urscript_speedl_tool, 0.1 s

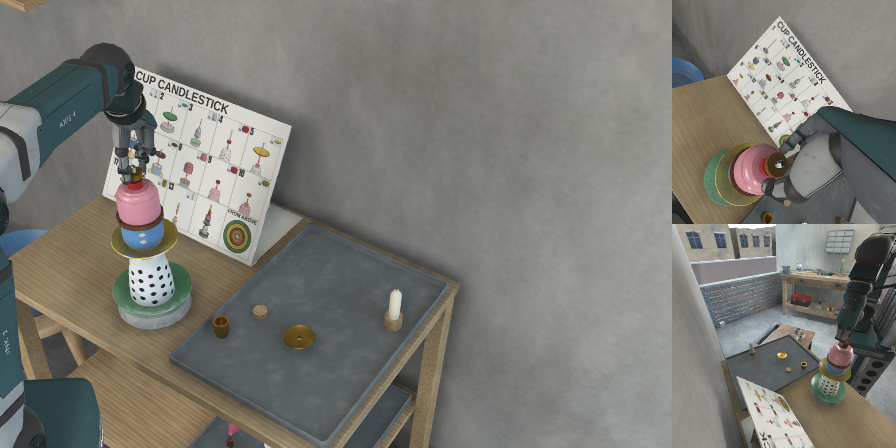R -319 801 1096, -10 97 -22, 29 24 93, 23, tips 14 20 124, 15 74 126, 6 43 73. Base. Camera 1121, 2 64 77, 100 -3 0

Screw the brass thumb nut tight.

speedl(in_tool([0.005, -0.005, 0.000, -0.22, -1.31, -1.72]), a=5)
rq_move(198)
set_thumb([0.006, 0.031, 0.000])
set_index([0.000, -0.030, -0.003])
set_middle([0.000, 0.000, 0.000])
set_base([0.000, 0.000, 0.00])
